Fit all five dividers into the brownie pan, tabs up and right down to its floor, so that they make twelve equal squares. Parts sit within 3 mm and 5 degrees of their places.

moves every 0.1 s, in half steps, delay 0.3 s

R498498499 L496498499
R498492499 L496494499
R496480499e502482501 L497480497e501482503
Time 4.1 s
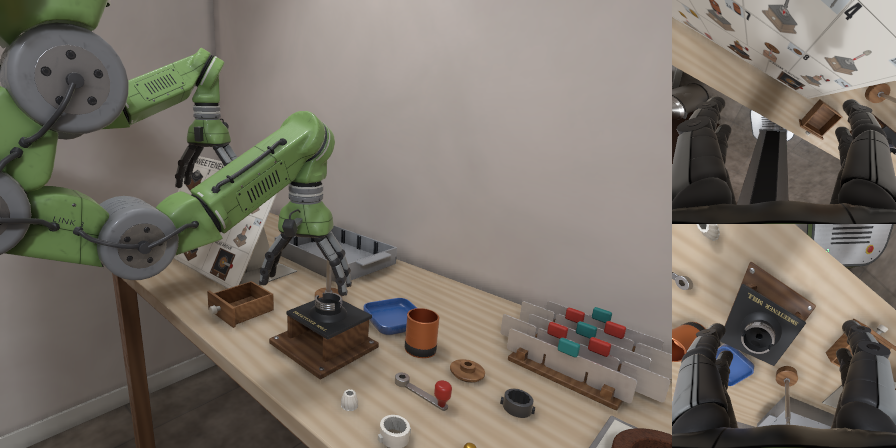C517 R490581434500600500403500523126t518426647i518574647m482574647r482426647e435546387 L429553505500600500597500477126t518574647i518426647m482426647r482574647e377509451

R497464497e500468500 L497464497e502466501
R497450497e502454501 L497450497e501454503
R497448497e501452503 L497448497e501452503
R496452499e501454503 L496450499e501452503
R498454499e501456503 L496454499e501454503
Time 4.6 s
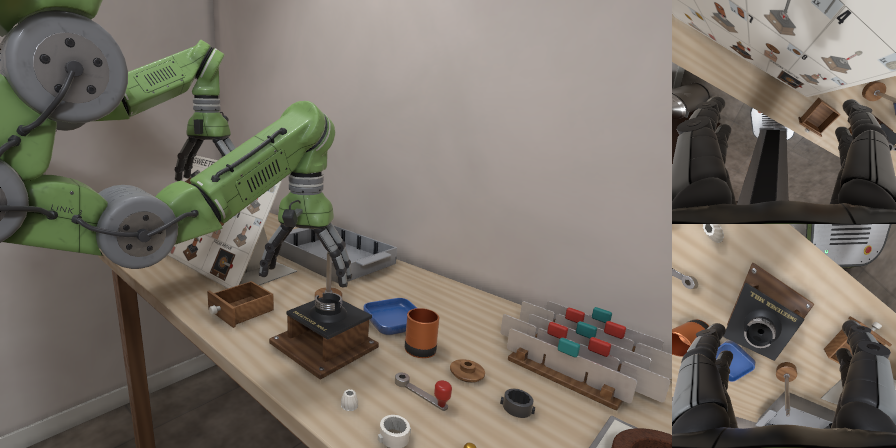C517 R490574434500600500403500523126t518426647i518574647m482574647r482426647e435539388 L429546505500600500597500477126t518574647i518426647m482426647r482574647e377503451

R498454499e501456503 L496454499e501456503
R498460499e502460501 L498460499e502460501
R497472497e500472500 L499474497e500470500
R497488497e500488500 L497490497e500486500
Re502500501 Le499500502
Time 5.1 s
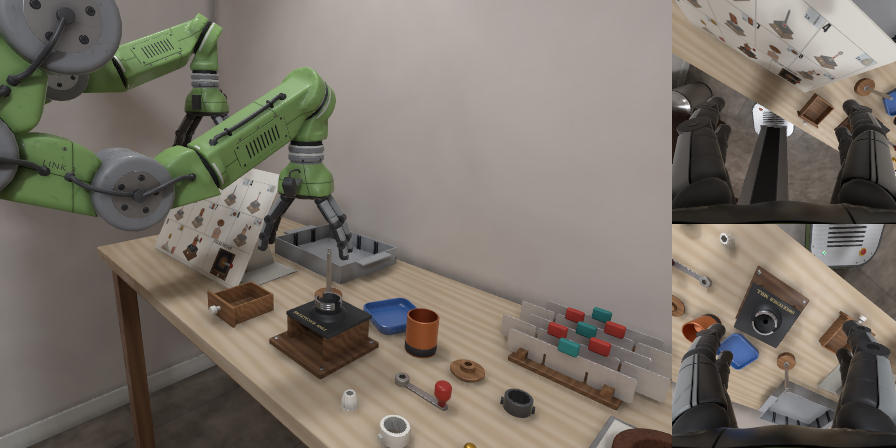C517 R490562434500600500403500523126t518426647i518574647m482574647r482426647e435527388 L429534505500600500597500477126t518574647i518426647m482426647r482574647e377491451

Re502500501 Le500500500
hold
hold
R518492508500494500500t500504500i500496500m500496500r500504500 L475492512e492504510
R540486518500488500500t500510500i500490500m500490500r500510500 L452482528e480502516
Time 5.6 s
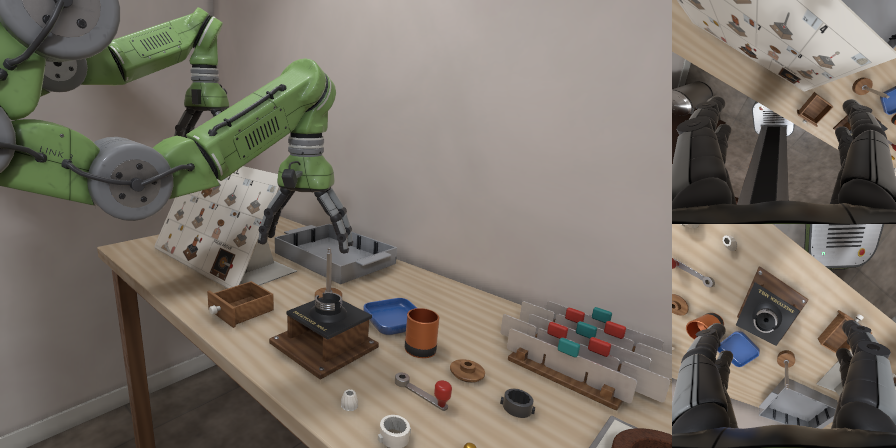C517 R490561434500600500403500523126t518426647i518574647m482574647r482426647e435525387 L429533505500600500597500477126t518574647i518426647m482426647r482574647e377489451

R556482528501484498500t500512500i500489500m500489500r500511500 L435476541e471494522
R562482530501482498500t500510500i500489500m500489500r500511500 L424474550e467492527
R560482529501482498500t500507500i500489500m500489500r500511500 L415472555
R551482524501486498500t500505500i500489500m500489500r500511500 L410470558
R528488512503492499500t500505500i500489500m500489500r500511500 L409468555e463478534
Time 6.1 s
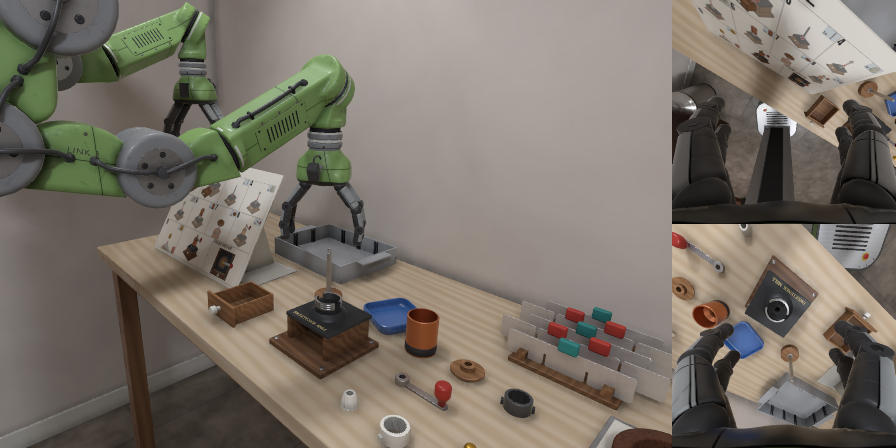C517 R501558440499600500401499512107t518439647i518561647m482561647r482439647e445522394 L417529513500600500597500477126t518574647i518426647m482426647r482574647e371489455

Rt500506500i500489500m500489500r500511500 L409468555
Rt500507500i500489500m500489500r500511500 L409468555
Rt500508500i500489500m500489500r500511500 L406468557
Rt500509500i500489500m500489500r500511500 L408470557
Rt500509500i500488500m500488500r500512500 L412470559e463476545
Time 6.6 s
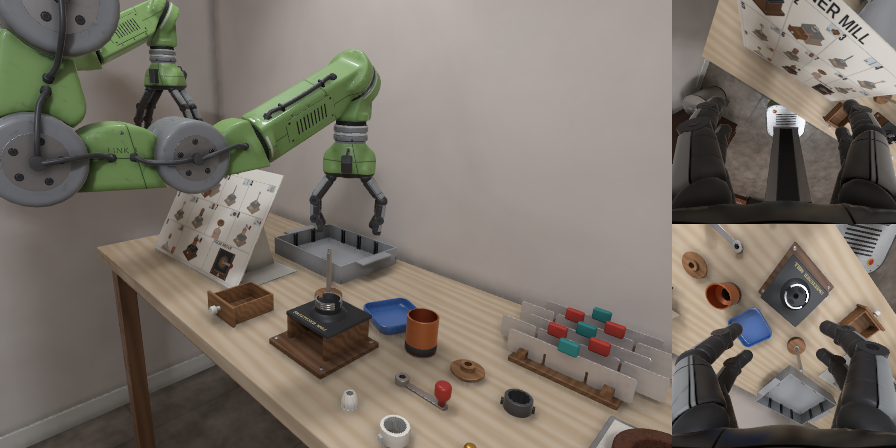C517 R509556443499600500400499505080t518448647i518545647m482545647r482455647e451519398 L394521530500600500597500477126t518574647i518426647m482426647r482574647e360482464

Rt500509500i500488500m500488500r500512500 L415470555
Rt500510500i500487500m500487500r500513500 L421472551
Rt500512499i500494499m500494499r500506499 L430474544
Rt500512499i500494499m500494499r500506499 L444480534
Rt500512500 L464488517
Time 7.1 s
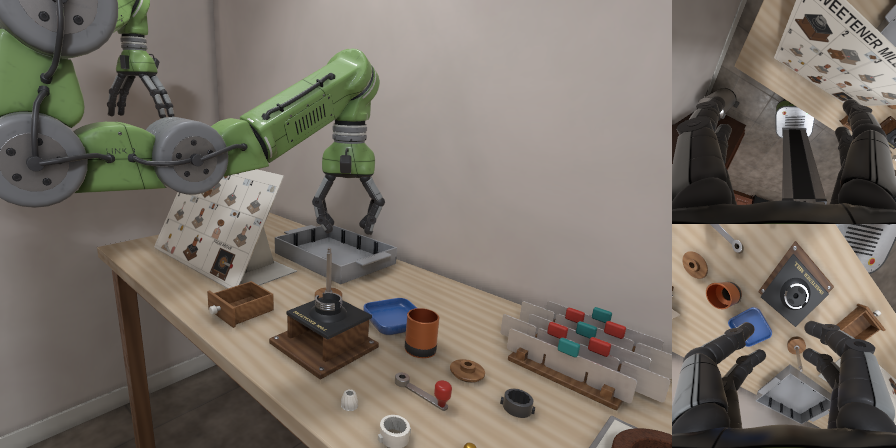C517 R509556443500600500400500506049t518463647i518527647m482527647r482473647e451520398 L372514545500600499597500477126t518574647i518426647m482426647r482574647e350474474

R499498497t500506499i500487497m500487497r500513497
Rt500501500i500499500m500499500r500501500
Rt500502500i500499500m500499500r500501500
Ri500505502m500505502r500495502
Ri500503501m500503501r500497501
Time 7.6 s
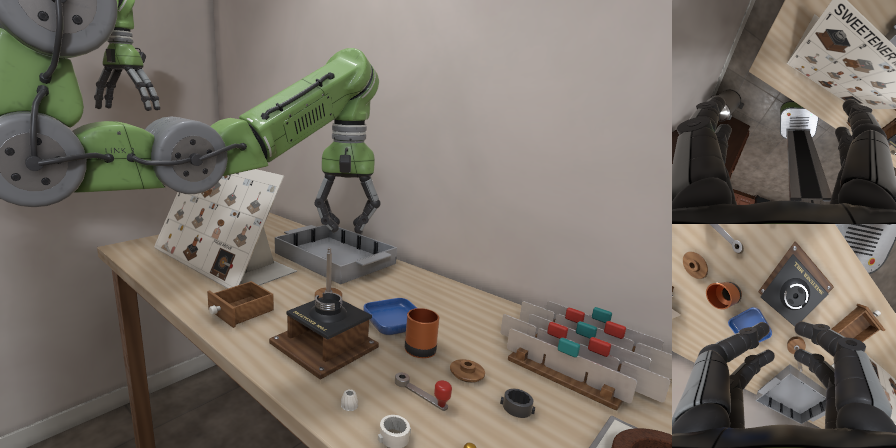C517 R508556443500600500400500506024t518476646i518517645m482517645r482483645e451519398 L364511550500600500597500477126t518574647i518426647m482426647r482574647e347470478

L496498494
R495496496
L496498494
R497498497
hold
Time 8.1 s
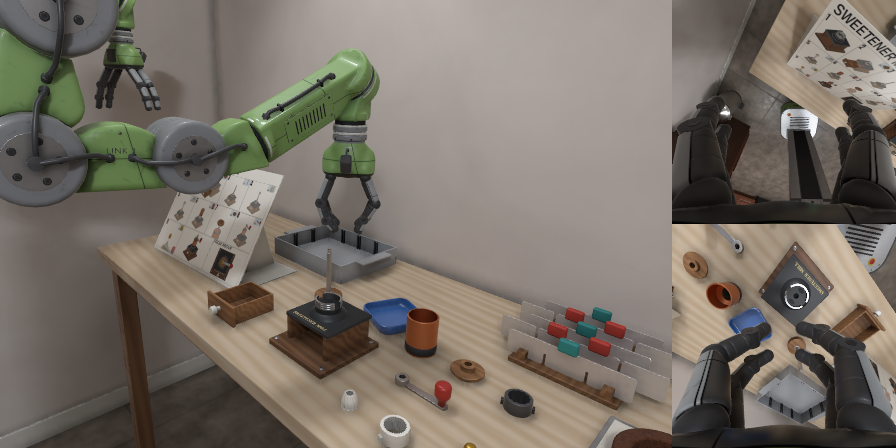C517 R508556443500600500400500506027t518479646i518521647m482521647r482479647e451519398 L364511550500600500597500477126t518574647i518426647m482426647r482574647e347470477

hold
B502498500
B506491500
B513481500
B519471500
B525462500
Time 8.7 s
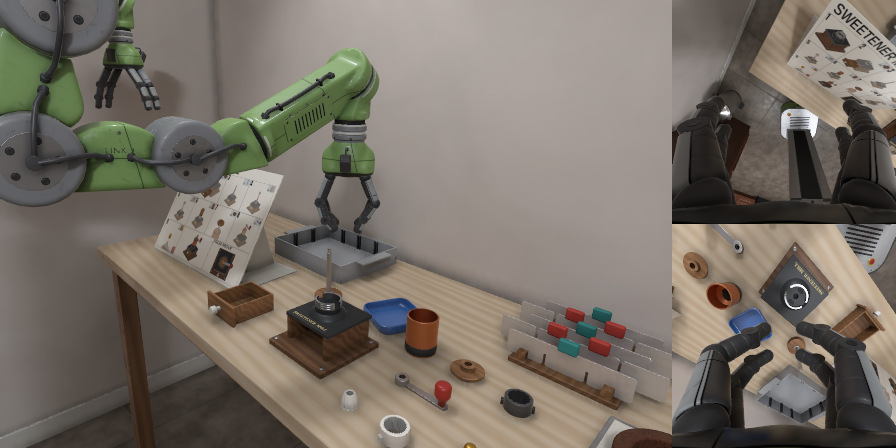C517 R509555443500600500400500506027t518479646i518521647m482521647r482479647e452519399 L365511550500600500597500477126t518574647i518426647m482426647r482574647e349470478

B530455500
R509504499500500500500 B534450501
B537446501
B537445500
B537446500
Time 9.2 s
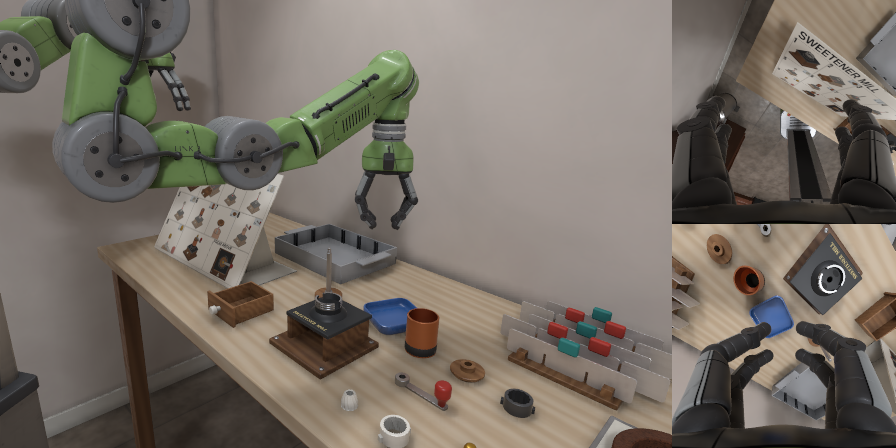C517 R533556452500600500400500505027t518479646i518521647m482521647r482479647e476520408 L389511559500600500597500477126t518574647i518426647m482426647r482574647e372470487

B535449501
B532452501
B528458500
B523466500
B517476500
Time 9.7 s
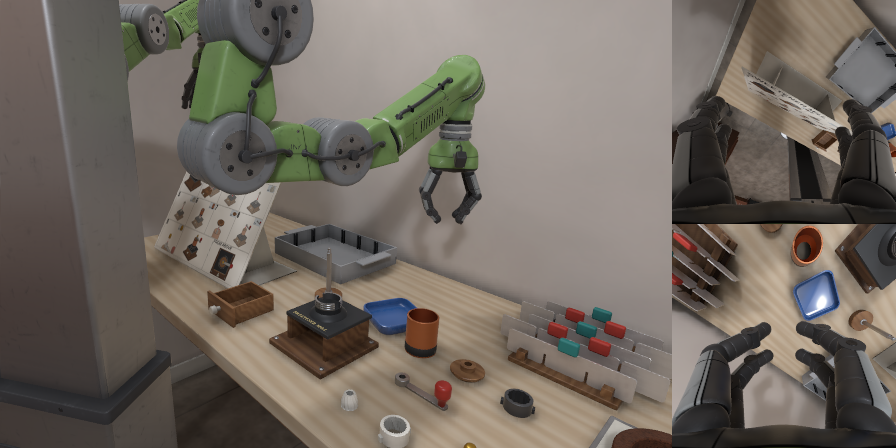C517 R565556465500600500400500505027t518479646i518521647m482521647r482479647e506520420 L420511571500600500597500477126t518574647i518426647m482426647r482574647e403470499

B510485500
hold
hold
hold
hold
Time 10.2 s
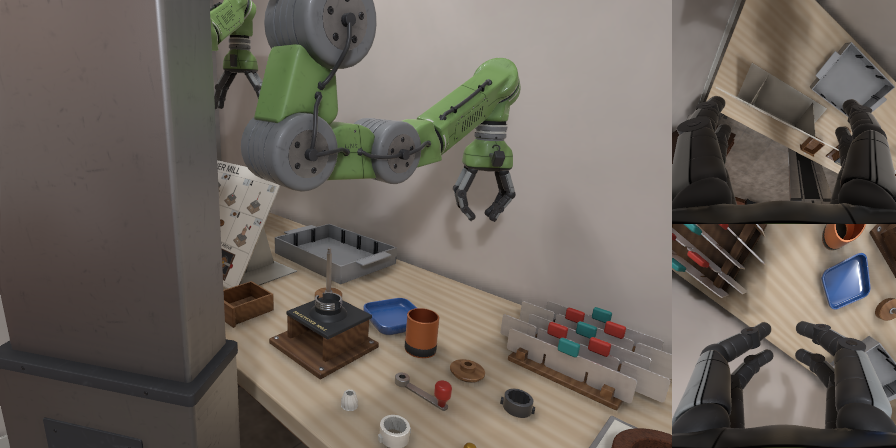C517 R578556470500600500400500505027t518479646i518521647m482521647r482478647e519519424 L434511577500600500597500477126t518574647i518426647m482426647r482574647e415470503

hold
hold
hold
hold
hold
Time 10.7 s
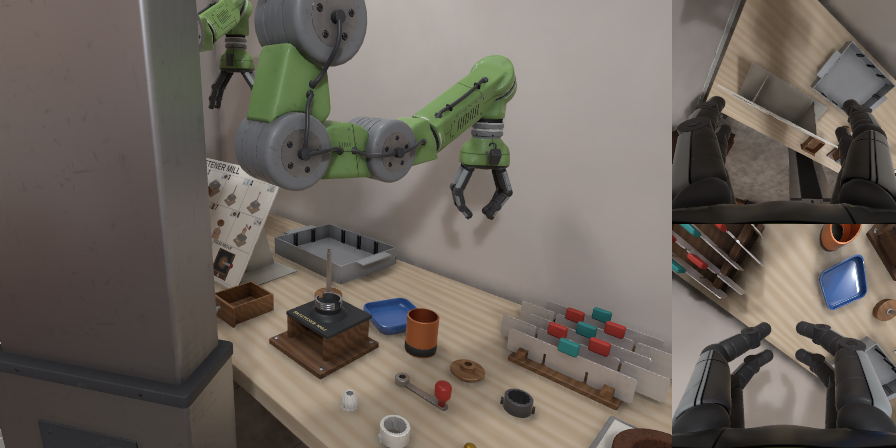C517 R577556470500600500400500505027t518479646i518521647m482521647r482479647e519520425 L433511576500600500597500477126t518574647i518426647m482426647r482574647e416470504

hold
R507498481500492500500
R520502467500484500500
R531510454500480500500
R536516445500476500500
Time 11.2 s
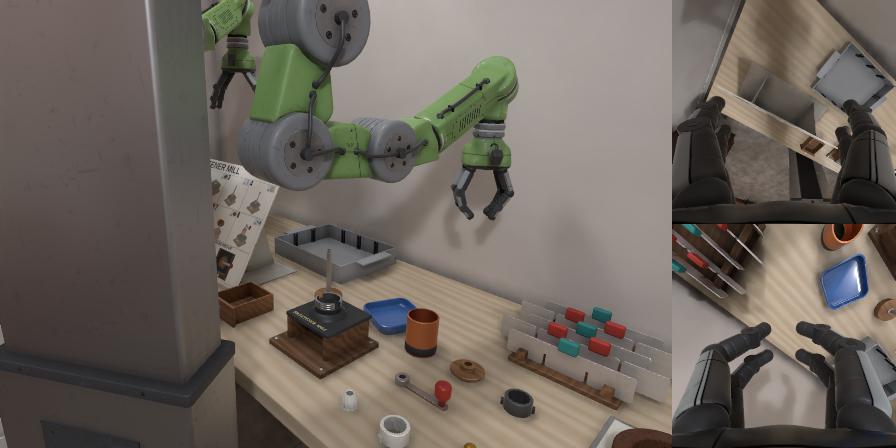C517 R578556468500600500400500503027t518479646i518522647m482522647r482479647e520519424 L432511576500600500597500477126t518574647i518426647m482426647r482574647e416470504

R542524432500470500500
R545532425501466498500
R546540421501464498500
R548544421499464497500
R549548424498464499500
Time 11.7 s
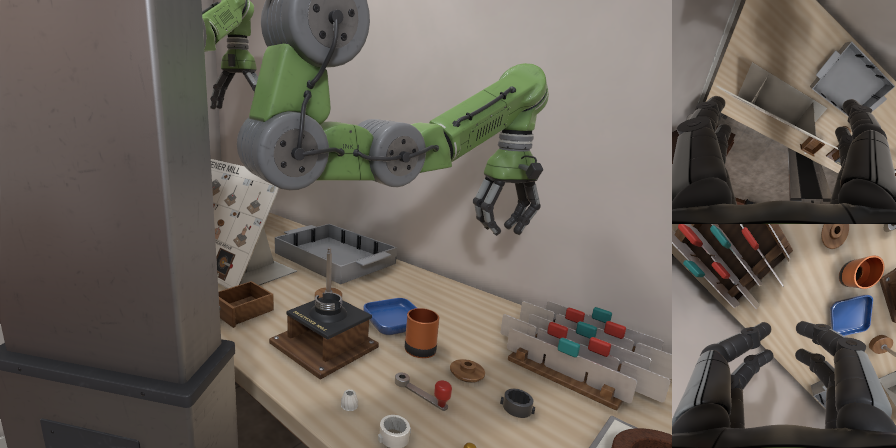C517 R588561453500600501402500479027t518479646i518522647m482522647r482478647e522521419 L433511576500600500597500477126t518574647i518426647m482426647r482574647e416470504

R547552425498466499500
R546556427499466497500
R543556430501468498500
R539550437501472498500
R533542446499476497500
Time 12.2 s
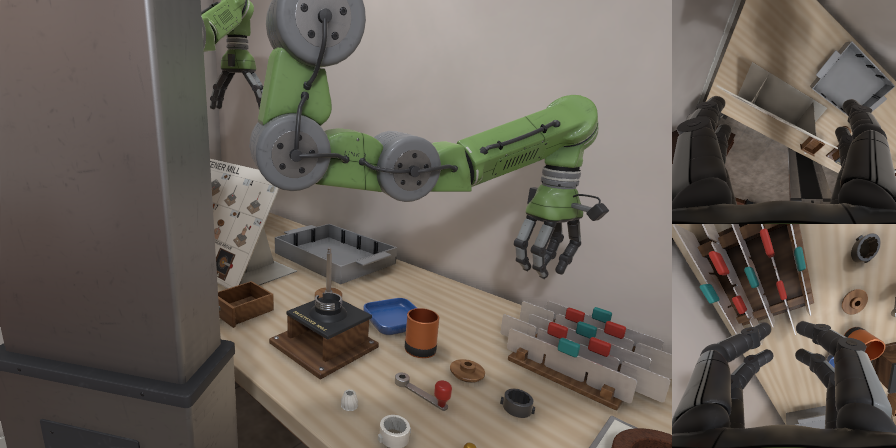C517 R601575433499600500414499448027t518479646i518522647m482522647r482478647e528525414 L433511576500600500597500477126t518574647i518426647m482426647r482574647e416470504

R526534456499480496500
R518526466499486496500
R508514482501492498500
hold
R499498497
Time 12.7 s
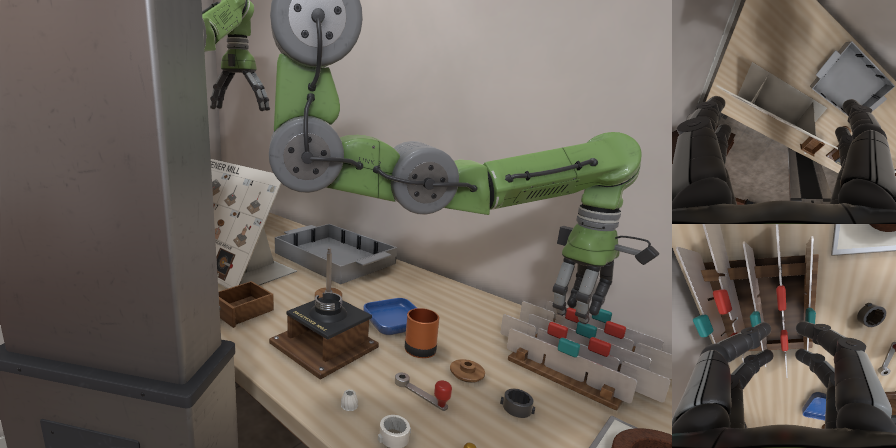C517 R610587420500600500427500432027t518479646i518522647m482522647r482478647e534528410 L433511576500600500597500477126t518574647i518426647m482426647r482574647e416470504

hold
R498500499t500502500i500497500m500497500r500503500
R499516504498500499500t500504500i500495500m500495500r500505500
R498532506t500504500i500495500m500495500r500505500
R499534504t500504500i500495500m500495500r500505500
R498528499t500504500i500495500m500495500r500505500
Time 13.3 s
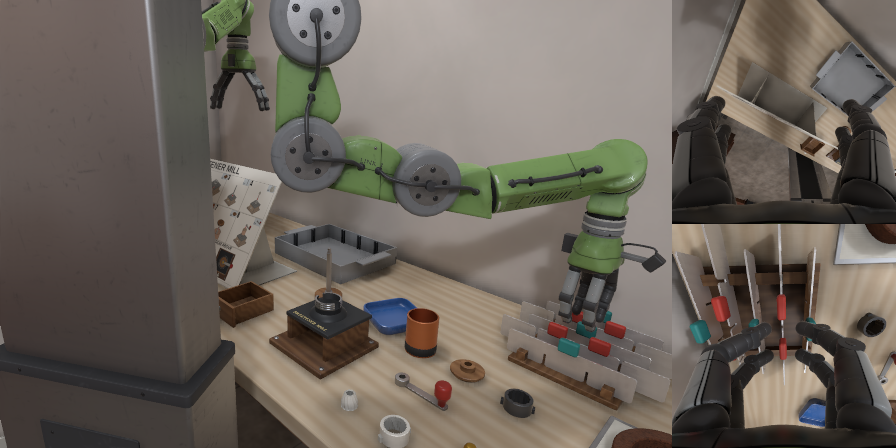C517 R611589420500600500428500431023t518481646i518519647m482519647r482481647e534529410 L433511576500600500597500477126t518574647i518426647m482426647r482574647e416470504

R499520497t500504500i500495500m500495500r500505500
R497512497t500504500i500495500m500495500r500505500
R496506499t500504500i500496500m500496500r500504500
R496504499t500504498i500492496m500492496r500509496
Rt500514493i500478488m500478488r500523488
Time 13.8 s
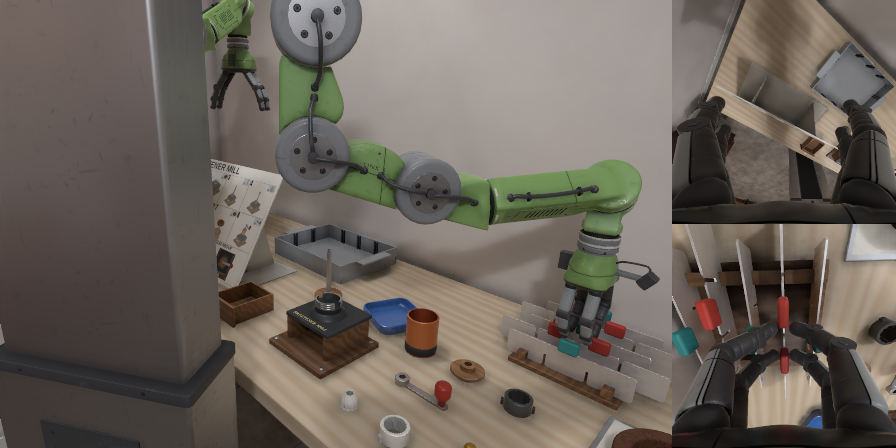C517 R611596420500600500428500431010t518487646i518513647m482513647r482487647e534531410 L433511576500600500597500477126t518574647i518426647m482426647r482574647e416470504

Rt500521488i500468480m500468480r500532480
Rt500520490i500470483m500470483r500531482
Rt500521489i500469482m500469482r500532481
Rt500522488i500467480m500467480r500533479
hold
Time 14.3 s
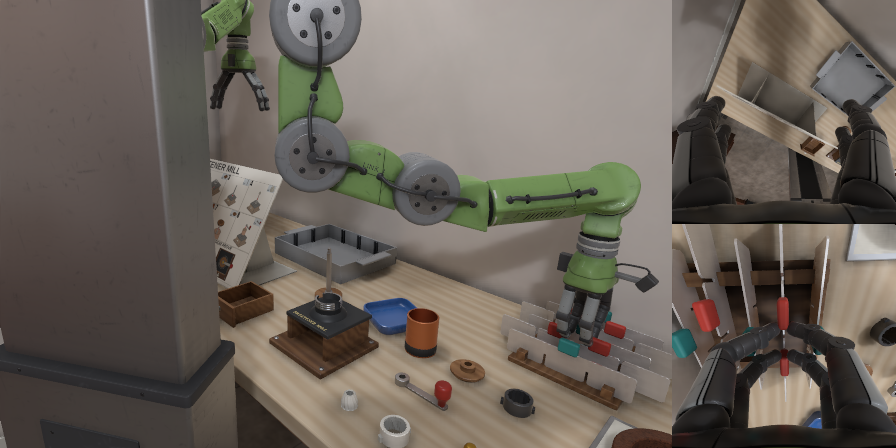C517 R611596420500600500428500431006t518489645i518511646m482511646r482489646e534532410 L433511576500600500597500477126t518574647i518426647m482426647r482574647e416470504

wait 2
R498476499
R498450499
R497424501
R489418507
R466430531
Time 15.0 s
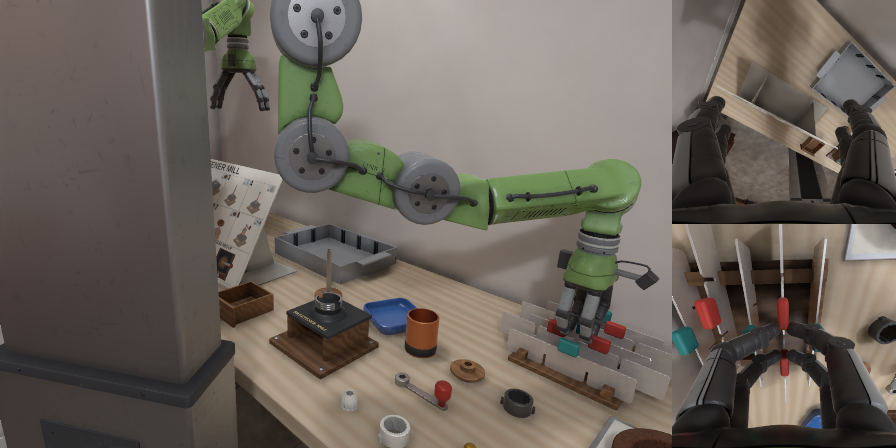C517 R611592420500600500428500431006t518489645i518511646m482511645r482489646e534530410 L433511576500600500597500477126t518574647i518426647m482426647r482574647e416470504

R440452558
R423476575
R419492580
R419500582
R419500582e451506513
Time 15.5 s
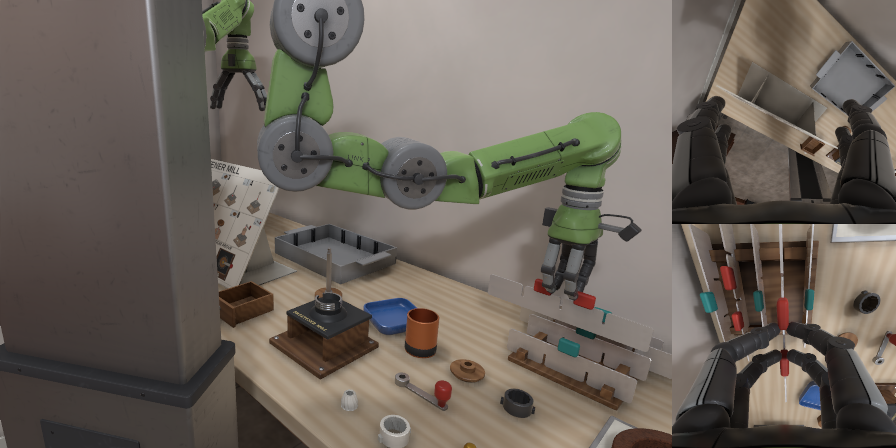C517 R601577431501600500428500431006t518489645i518511645m482511645r482489646e526526413 L433511576500600500597500477126t518574647i518426647m482426647r482574647e416470504

R419500580e456504510
R420500578e463506510
R419502580e469508510
R419500582e473506512
R419500582
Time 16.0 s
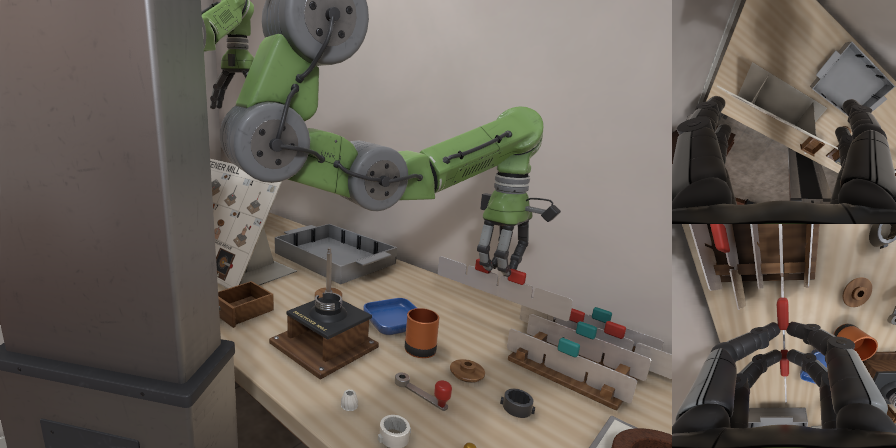C517 R580578453501600499428500431006t518489645i518510645m482511645r482489646e513529416 L433511576500600500597500477126t518574647i518426647m482426647r482574647e416470504

R419500582
R421500581
R419500580
R419500580
R419500580502502501500
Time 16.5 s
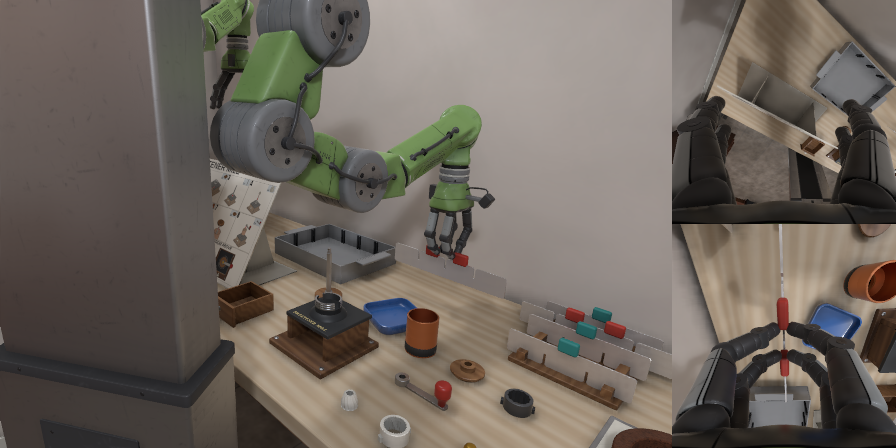C517 R559578474501600499428500431006t518489645i518510645m482511645r482489646e507531419 L433511576500600500597500477126t518574647i518426647m482426647r482574647e416470504

R421500581
R421500581
R419500580
R419498580
R421498581
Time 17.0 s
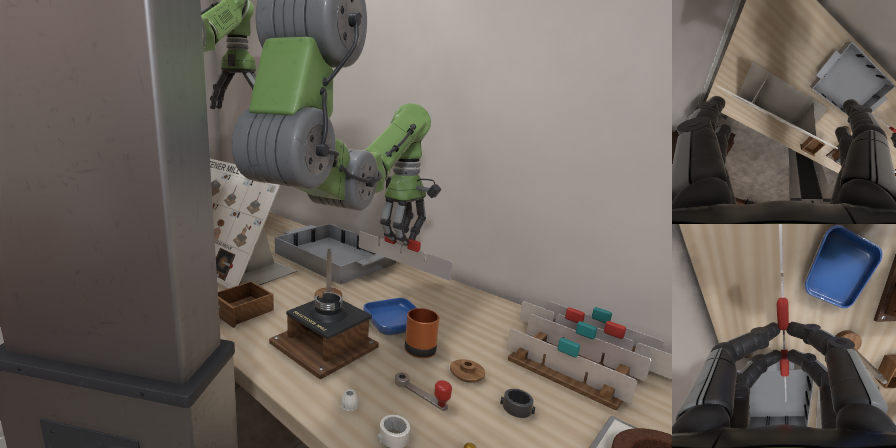C517 R538579496501600499427500431006t518489645i518510645m482511645r482489646e505532428 L433511576500600500597500477126t518574647i518426647m482426647r482574647e416470504

R421498581
R419500580
R421498581
R422498579
R425498578
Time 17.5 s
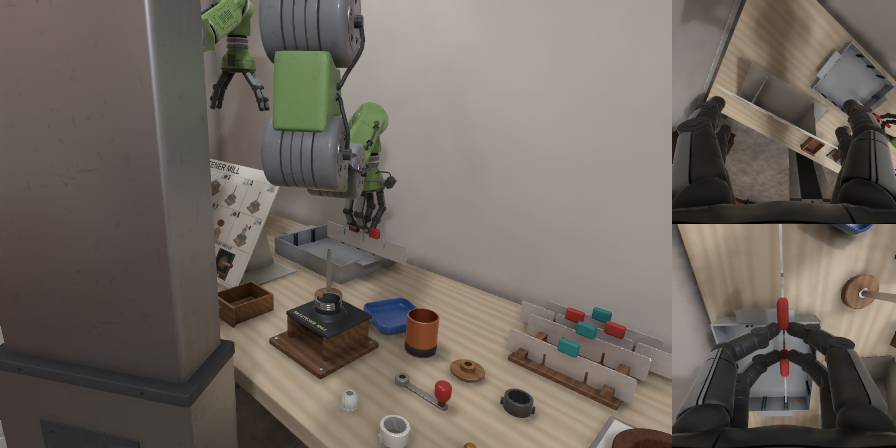C517 R517579518501600499427500432006t518489645i518510645m482511645r482489646e502531444 L433511576500600500597500477126t518574647i518426647m482426647r482574647e416470504

R431504571
R441510560
R462522538
R481530517
R494522504504500501500
